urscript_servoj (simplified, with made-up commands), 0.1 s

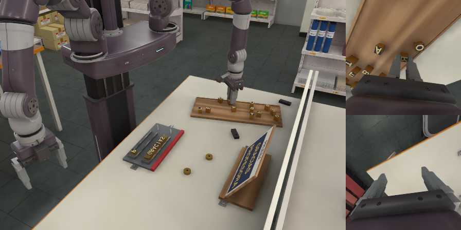R joints 55 40 22 93 0 26 -55, 293 -521 173, -1 1 -100, 0 100 1, 94. L joints 30 53 35 93 -44 0 75, 338 347 32, 0 0 -100, -87 49 0, 19. Torso joints 886. Base. Camera 945 -686 751, -57 59 -57, 73 69 -2
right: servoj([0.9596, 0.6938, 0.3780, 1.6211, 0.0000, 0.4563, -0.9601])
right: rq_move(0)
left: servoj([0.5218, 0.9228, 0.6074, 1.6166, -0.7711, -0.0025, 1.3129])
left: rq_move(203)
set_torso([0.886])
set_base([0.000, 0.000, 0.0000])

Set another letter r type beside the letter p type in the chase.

left: servoj([0.5222, 0.9254, 0.6061, 1.6151, -0.7704, -0.0011, 1.3118])
left: rq_move(255)
set_base([0.000, 0.000, -0.0002])
